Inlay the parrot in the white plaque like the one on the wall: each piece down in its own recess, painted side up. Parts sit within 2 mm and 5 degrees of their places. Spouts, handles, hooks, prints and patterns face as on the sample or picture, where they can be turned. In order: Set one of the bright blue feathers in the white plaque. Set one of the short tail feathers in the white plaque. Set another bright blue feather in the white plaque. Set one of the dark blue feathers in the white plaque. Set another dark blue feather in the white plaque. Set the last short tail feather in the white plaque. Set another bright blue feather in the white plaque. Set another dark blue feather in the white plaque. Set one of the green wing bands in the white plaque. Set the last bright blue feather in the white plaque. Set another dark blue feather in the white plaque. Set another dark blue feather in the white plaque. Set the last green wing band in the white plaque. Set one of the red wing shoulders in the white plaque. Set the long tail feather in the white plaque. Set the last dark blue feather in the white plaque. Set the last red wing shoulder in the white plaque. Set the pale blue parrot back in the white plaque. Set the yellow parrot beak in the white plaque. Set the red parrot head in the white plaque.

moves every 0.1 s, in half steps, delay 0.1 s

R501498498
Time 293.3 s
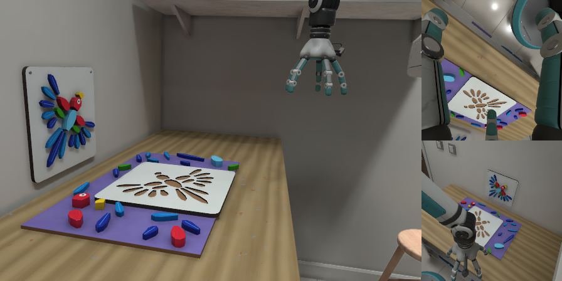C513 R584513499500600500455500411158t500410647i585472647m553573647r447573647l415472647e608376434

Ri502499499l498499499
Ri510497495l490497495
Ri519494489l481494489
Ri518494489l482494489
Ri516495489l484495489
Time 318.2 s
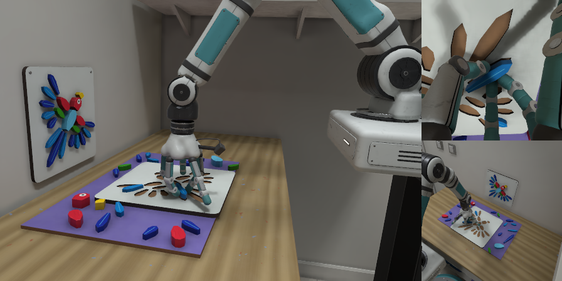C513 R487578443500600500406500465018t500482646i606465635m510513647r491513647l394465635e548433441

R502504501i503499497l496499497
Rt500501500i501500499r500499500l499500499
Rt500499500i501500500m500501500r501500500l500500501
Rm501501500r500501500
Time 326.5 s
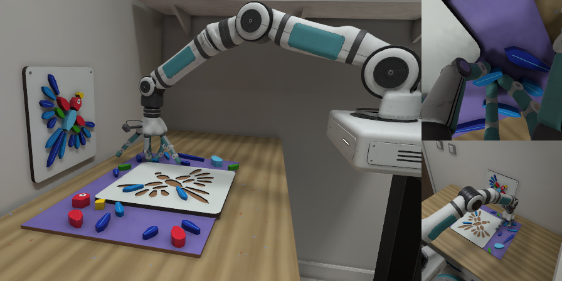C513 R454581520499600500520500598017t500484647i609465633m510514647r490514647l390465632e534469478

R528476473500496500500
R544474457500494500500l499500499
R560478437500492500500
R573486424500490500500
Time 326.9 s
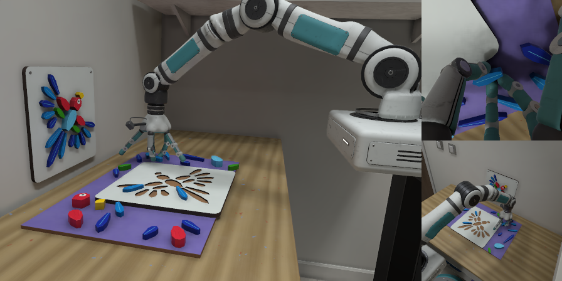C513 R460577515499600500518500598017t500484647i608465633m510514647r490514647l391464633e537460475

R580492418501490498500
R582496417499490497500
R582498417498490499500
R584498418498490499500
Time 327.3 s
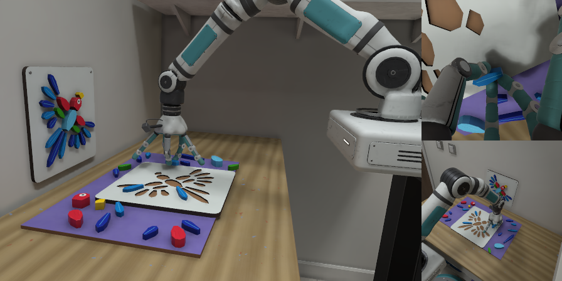C513 R476575497500600501511500599017t500484647i608465633m510514647r490514647l392465634e545443467

R582498417498490499500
R578500422500490500500
R566502434500492500500
R552504449499494497500
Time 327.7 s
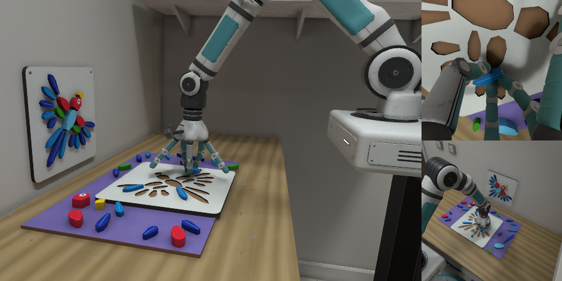C513 R493575479499600501503499600017t500484647i608465633m510514647r490514647l392465634e553432458

R532506469499496497500
R517506486498498499500
hold
hold
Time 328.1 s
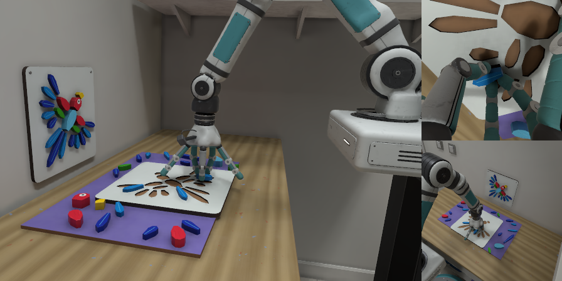C513 R501577471500600500500500600017t500484647i608465633m510514647r490514647l392465634e555429455

hold
hold
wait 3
R502502501
R502504501
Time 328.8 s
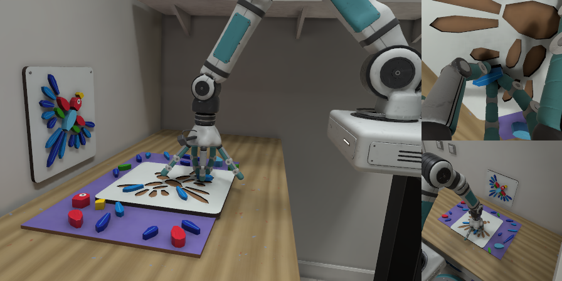C513 R501577471500600500500500600017t500484647i608465633m510514647r490514647l392465634e555429455

R502506501
R502506501
R502506501
R502504501l498499499
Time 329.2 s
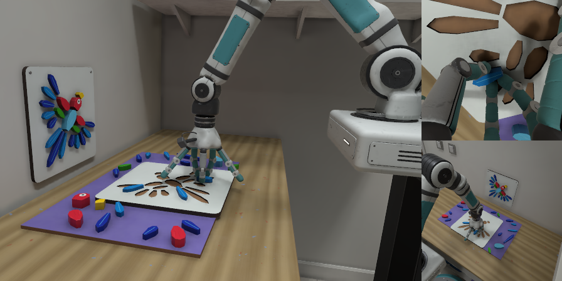C513 R501578471500600500500500600017t500484647i608465633m510514647r490514647l392465634e554430455

Rt500501500m500499500r500499500l499500499
Rt500499500m500501500r500501500l501500500
Rm501501500r499501500l501500501
Rt500498500r499501500
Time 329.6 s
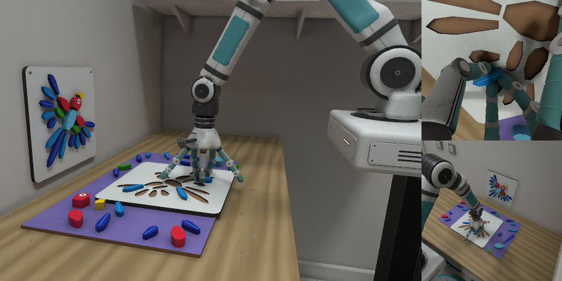C513 R501579471500600500500500600018t500484647i608465633m510515647r491514647l392465633e554430455

Rm501501500r499501500
Rt500498500r499501500
R504500502t500498501
R503500503t500498501r499501501
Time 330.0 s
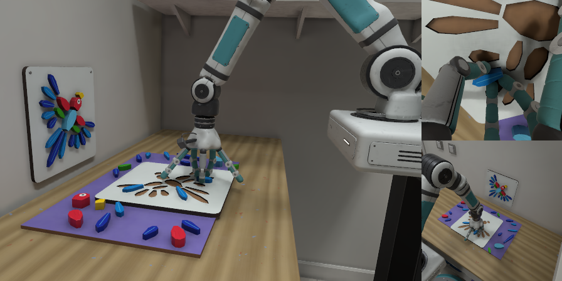C513 R501579471500600500500500600020t500483646i608465633m510515646r490515646l392465634e554430456

Rt500498501
Rt500498501l499500500
Rt500498501m500499500
hold
Rt500498501r499501500
R502494501500502500500
R500486504
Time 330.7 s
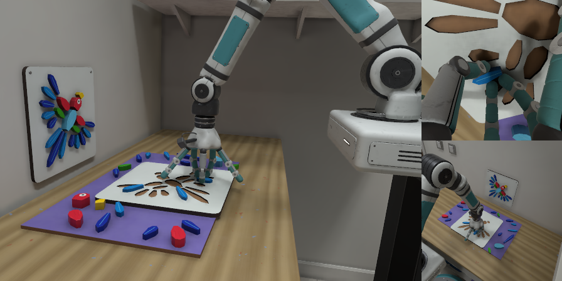C513 R501579471500600500500500600020t500482647i608465633m511515646r490515647l393465634e554430456

R497478516500504500500t500499500i501499499l498499498
R492474532500510500500t500499499i503499497m501501500l496499497
R482476558500518500500t500497499i503499497m502503500r498503500l496499496
R472484580500524500500i503499497l496499496
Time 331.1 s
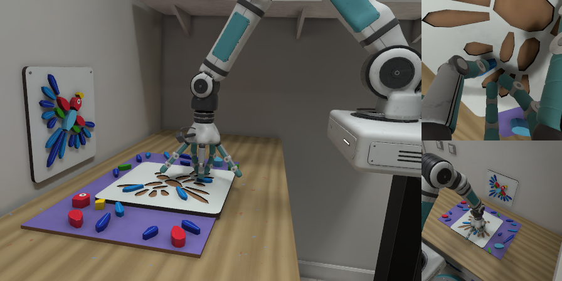C513 R500575475500600500504500600022t500480647i609465632m511515646r489516647l392465634e556429457

R466492597500528500500r498502500l497499497
R465498605502530501500
R465500605502530501500
R467504599500530500500
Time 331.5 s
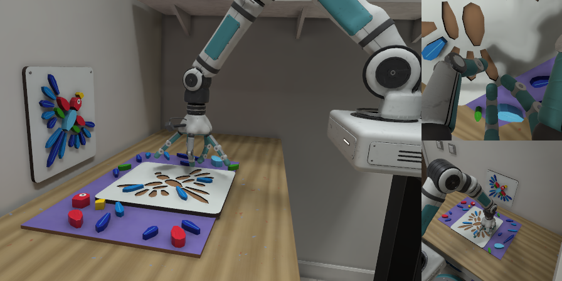C513 R493573495500600500524500597028t500478647i612464630m513517646r487518647l388464630e554434466

R471512586500526500500
R478518567502520501500
R488516541502512501500
R495512520
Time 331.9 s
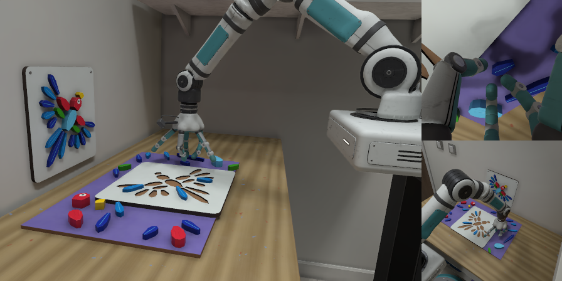C513 R486576514500600499543500590029t500478647i612464630m513517646r487518647l388464630e549443475

R499506506502502501500
hold
hold
hold
